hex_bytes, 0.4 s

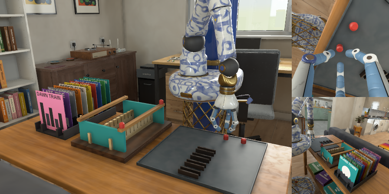R 308 440 950, 0 100 -1, -53 -1 -85, 30, tips 0 -23 147, 20 11 146, -20 12 146. Base. Camera 502, -1 30 95, 100 4 0

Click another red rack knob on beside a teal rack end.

83B7C7829800800800C97800800800800800800800800800800800800
